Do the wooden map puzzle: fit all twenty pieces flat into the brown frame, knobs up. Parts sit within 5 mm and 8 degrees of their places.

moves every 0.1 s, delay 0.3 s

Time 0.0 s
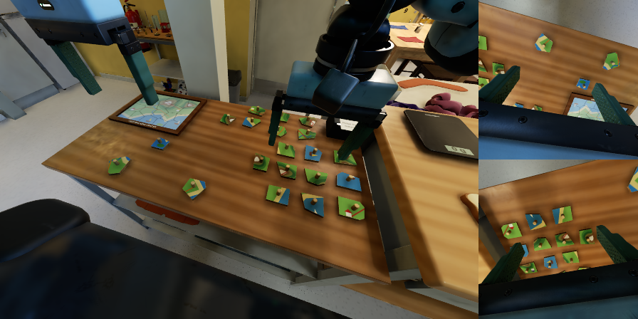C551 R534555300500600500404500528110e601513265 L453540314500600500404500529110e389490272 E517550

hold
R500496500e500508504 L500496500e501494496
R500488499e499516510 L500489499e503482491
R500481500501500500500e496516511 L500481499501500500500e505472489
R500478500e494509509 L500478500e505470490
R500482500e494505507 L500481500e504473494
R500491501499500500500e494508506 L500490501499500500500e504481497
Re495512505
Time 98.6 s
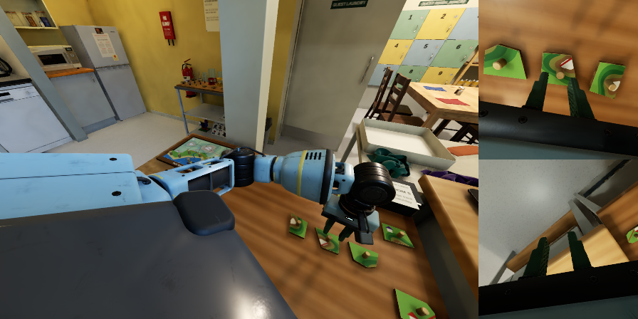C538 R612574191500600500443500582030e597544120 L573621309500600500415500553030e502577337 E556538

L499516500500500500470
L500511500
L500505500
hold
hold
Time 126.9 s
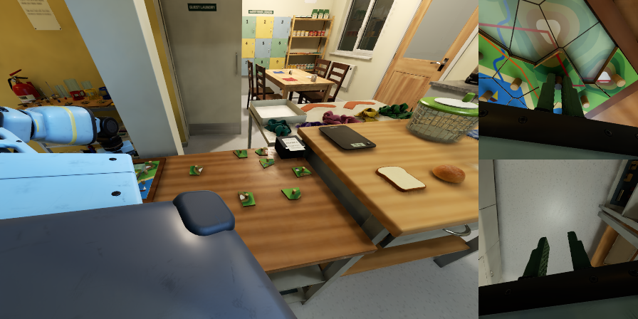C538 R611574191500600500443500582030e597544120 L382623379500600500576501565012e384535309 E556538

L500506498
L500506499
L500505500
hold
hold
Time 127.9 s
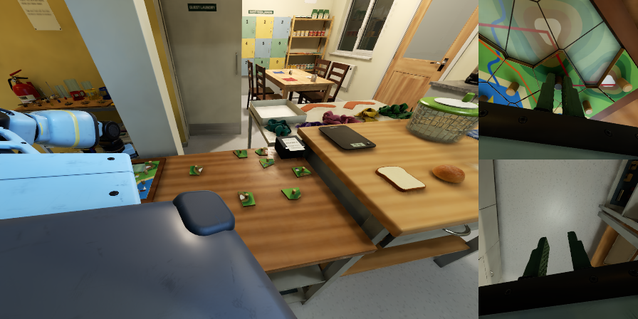C538 R611574191500600500443500582030e597544120 L382626378499600500576501565027e384536310 E556538

L500498500
L500492500
L503485501501501499500
L518481506502503500500
L535483512502506501500e504493505
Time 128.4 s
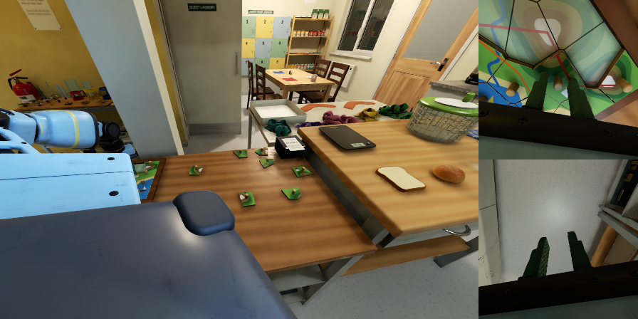C538 R611574191500600500443500582030e597544120 L382625378500600500576500565031e384535309 E556538

L550490518502509503500e508498514
L558496521503510503500
L561499521504511503500
L560499521505511503500
L561500521505511502500
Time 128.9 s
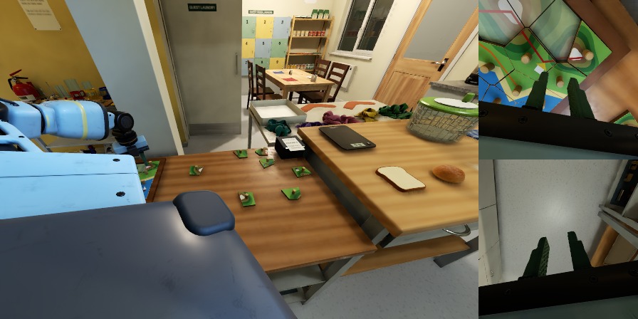C538 R611574191500600500443500582030e597544120 L402618386497600504583500555031e387533314 E556538

L561500521505512502500
L561500521505512502500e521516528
L561500521505511502500e524520529
L561499521505511501500e527522529
L560499521505512501500
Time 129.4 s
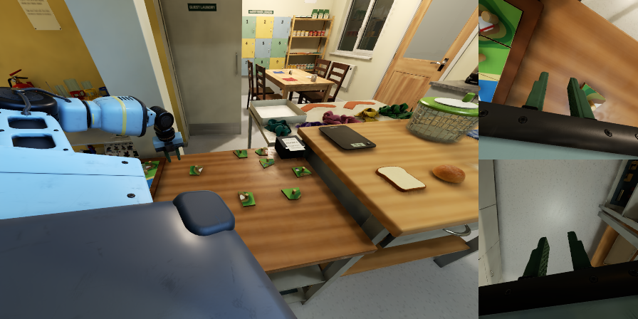C538 R611574191500600500443500582030e597544120 L435618397495599514593500536031e397538329 E556538

L561499521506513501500
L561501520507514501500
L561500521507515501500
L561500521507515501500
L561499521507515500500
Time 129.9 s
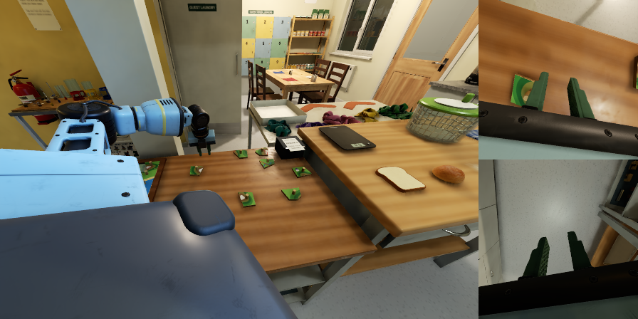C538 R612575191500600500443500582030e597544120 L469618409497597526599500513031e414549344 E556538

L561499521507515499500
L561499521507515499500
L561500521507515499500e548511510
L561500521507514498500
L558499520507514498500
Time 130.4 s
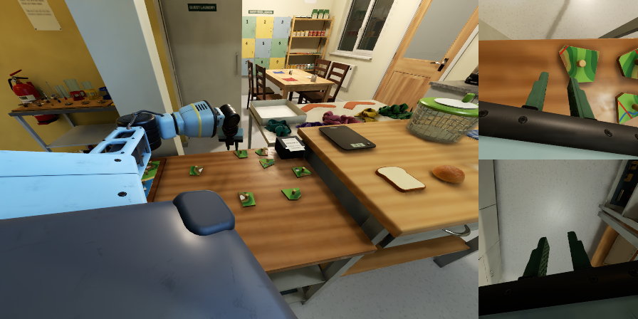C538 R612575191500600500443500582030e597544120 L502618420506593537599500485031e437560353 E556538

L551500517507513498500
L542502515506510498500
L528505511504507498500
L515508506502505499500
L505506503
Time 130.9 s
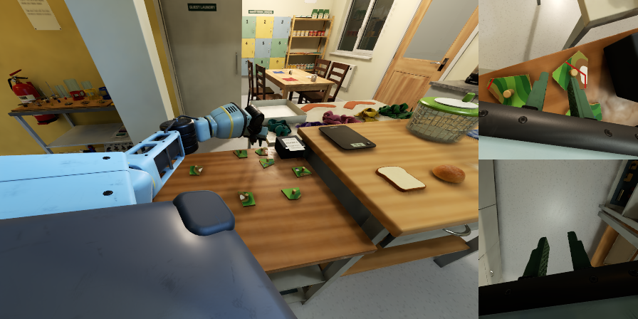C538 R611574191500600500443500582030e597544120 L531618430518588544592500462031e463564355 E556538

hold
hold
L500500500
L500501500
L500506500
L501511500
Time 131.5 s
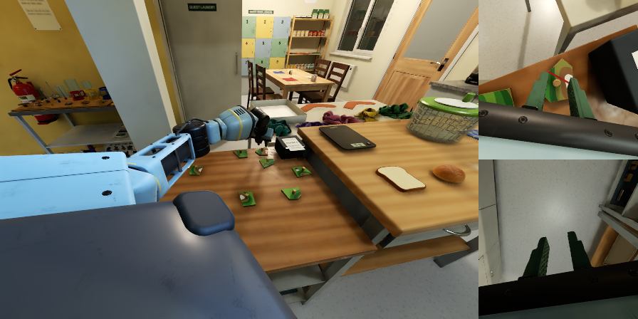C538 R611574191500600500443500582030e597544120 L535620431521587545591500458031e468565354 E556538

L501515500
L501515501501500500469
L500511500
L500505500
hold
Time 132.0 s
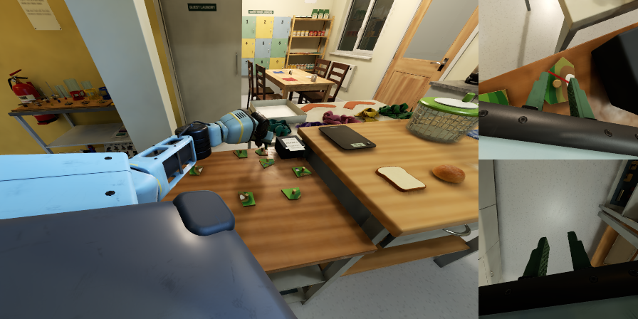C538 R611574191500600500443500582030e597544120 L536626432521587545591500458025e469568353 E556538

hold
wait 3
L500493500
L498483499499499499500
L490469497499495499500
L477464493500490500500e470482506
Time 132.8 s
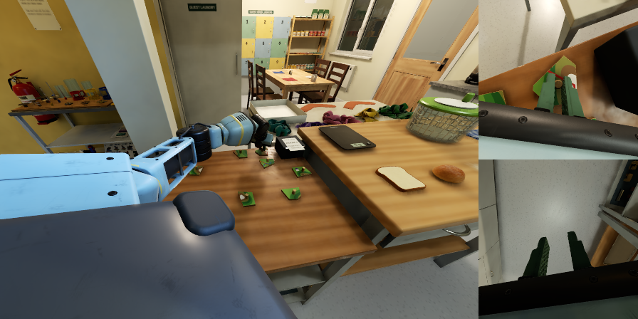C538 R611574191500600500443500582030e597544120 L536626431521587545591501458012e469568353 E556538

L460472489500487500500
L446485485499485500500
L439495483499484500500
L438499482500484500500
L438501481500484501500
